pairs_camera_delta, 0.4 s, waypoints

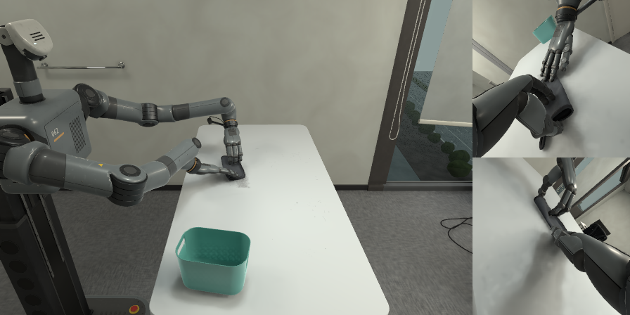R -92 121 1320, 21 88 43, 81 -40 42, 28, tips 58 103 74, 33 142 98, 6 153 102, -22 144 97. L -25 5 1452, 3 92 38, -21 -37 90, 48, tips 17 -15 123, 26 -78 125, 6 -79 125, -15 -79 121. Camera 711, -1 -88 -47

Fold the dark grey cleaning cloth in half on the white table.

R: position x=-1 y=+4 z=+2 rotation rx=+0.0 ry=-0.1 rz=-0.1 grip=-1 thumb thumb_x=+0 thumb_y=+1 thumb_z=+0 index index_x=+0 index_y=+3 index_z=-5 ring ring_x=+0 ring_y=+0 ring_z=+0 | L: position x=+0 y=+6 z=+3 rotation rx=-0.1 ry=+0.0 rz=+0.1 grip=+1 thumb thumb_x=+0 thumb_y=+0 thumb_z=+0 index index_x=+0 index_y=+0 index_z=+0 middle middle_x=+0 middle_y=+0 middle_z=+0 ring ring_x=+0 ring_y=+0 ring_z=+0
